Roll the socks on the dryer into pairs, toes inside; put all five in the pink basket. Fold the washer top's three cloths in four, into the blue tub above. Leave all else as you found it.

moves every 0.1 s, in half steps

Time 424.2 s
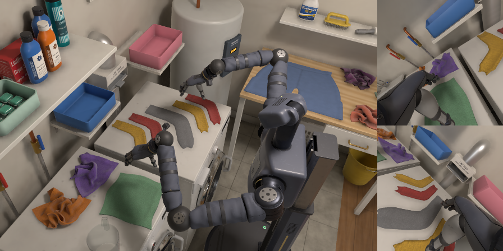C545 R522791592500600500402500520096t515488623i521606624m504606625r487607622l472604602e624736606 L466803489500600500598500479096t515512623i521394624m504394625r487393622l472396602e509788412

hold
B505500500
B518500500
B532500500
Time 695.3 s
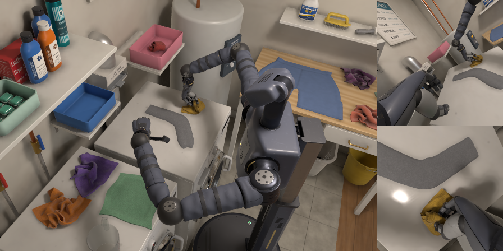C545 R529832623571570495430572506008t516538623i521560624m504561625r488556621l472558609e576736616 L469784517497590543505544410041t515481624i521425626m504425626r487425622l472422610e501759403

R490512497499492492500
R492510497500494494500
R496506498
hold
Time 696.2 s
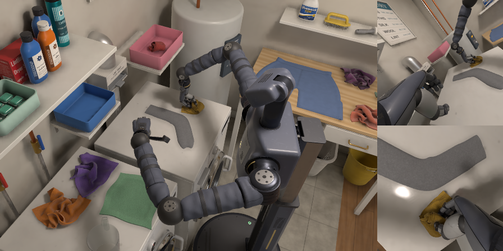C545 R527834623575566497434575503008t516538623i521560624m504561625r488556621l472558609e568735614 L469784517497590544505544410041t515481624i521425626m504425626r487425622l472422610e501759403

hold
R500502500
R498504500500500502500
R494504500
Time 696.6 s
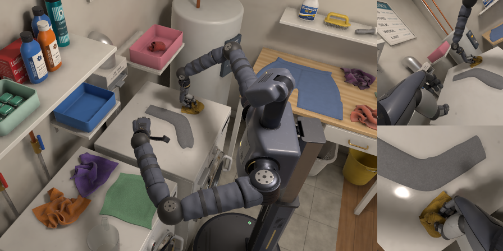C545 R526835623574567497433575503008t516538623i521560624m504561625r488556621l472558609e568735614 L469784517497590544505544410041t515481624i521425626m504425626r487425622l472422610e501759403

R494504500500500504500
R494502500500500506500
R496502500500500506500
R496502500501500510500
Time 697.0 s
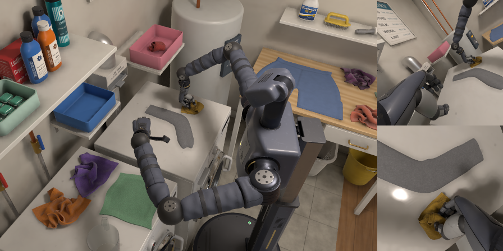C545 R525836623572570498430572503008t516538623i521560624m504561625r488556621l472558609e568735614 L469784517497590544505544410041t515481624i521425626m504425626r487425622l472422610e501759403

R496502498499500514500
R498500500499500518500
R500500500501500520500
R498498500502500524500t500502500
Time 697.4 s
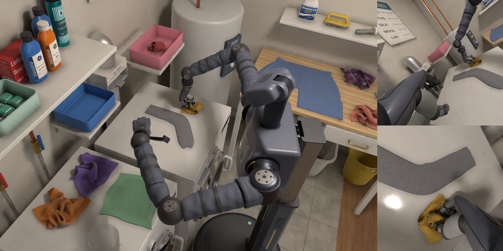C545 R524836623561579498421561503007t516538623i521560624m504561625r488556621l472558609e578738616 L469784517497590544505544410041t515481624i521425626m504425626r487425622l472422610e501759403

R498498498500500526500t500501500
R498500496500500526500t500499500i499500500r500502500l500502500
R498502498502500528500t499495501i500502501m500501500r500505500l500505500
R498500500502500528500t499492501i500504501m500503500r500508500l500508500
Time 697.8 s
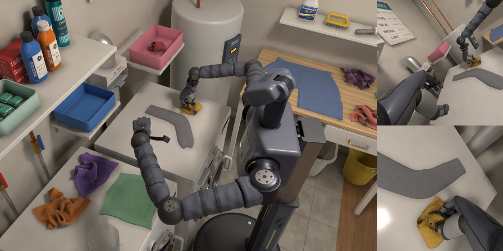C545 R522836623542591498409542504012t515535624i521561625m504562625r488560621l472562609e598760615 L469784518497590543505544410041t515481624i521425626m504425626r487425622l472422610e501759403

R500498500502500524500t499493501
R500498500501500516500t500494501
hold
R500500500500500502500t500499500
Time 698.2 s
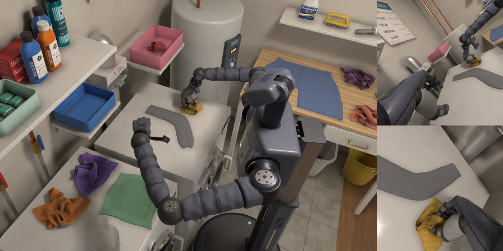C545 R522836623533594499406533504021t515528625i521564626m504564625r488565621l472567609e606768612 L469784517497590544505544410041t515481624i521425626m504425626r487425622l472422610e501759403

Rt500501500
hold
R500500500
Rt500499500i500502500m500501500r500501500l500501500
R502492500501500510500
R502482500502502522500t500497500i500503500m500503500r500503500l500503500
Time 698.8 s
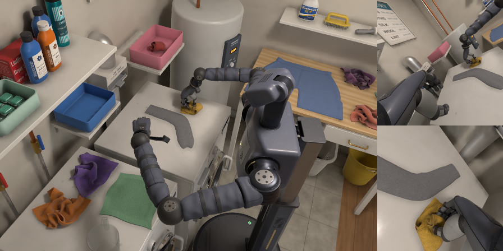C545 R522835623530596499405530504021t515529625i521565626m504565625r488565621l472567609e608770611 L469784517497590544505544410041t515481624i521425626m504425626r487425622l472422610e501759403

R506476502502504530500r500502500
R508476501503506534500t500497500i500503500m500503500r500503500l500503500
R514484499502510532500t500496500i500504500m500504500r500504500l500504500
R522492496502512528500t500497500i500503500m500503500r500503500l500503500
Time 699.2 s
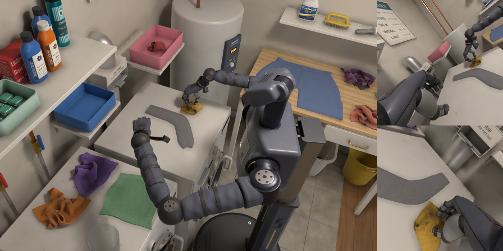C545 R523831623506600500401506509028t515525625i521569626m504569625r488569621l472571609e621781602 L469784517497590544505544410041t515481624i521425626m504425626r487425622l472422610e501759403

R533496491502514526500t500494500i500505500m500506500r500506500l500506500
R541498489504518524500t500497500i500502500m500502500r500502500l500503500
R539498487506518522500t500493500i500507500m500507500r500507500l500507500
R533500488506518522500t501498500i500502500m500502500r500502500l500502500
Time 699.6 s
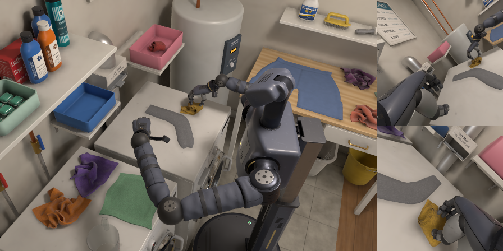C545 R530830621487599503403487522038t514520625i521573626m504574625r488574622l472576609e634790587 L469784517497590544505544410041t515481624i521425626m504425626r487425622l472422610e501759403

R523510492506516522500t501494500i500506500m500506500r500506500l501506500
R514522495506512522500t500498500i500502500m500502500r500502500l501502500
R510530495505508520500t500494500i500506500m500505500r500506500l500505500
R508532497505506516500t500498500i500502500m500502500r500502500l500502500
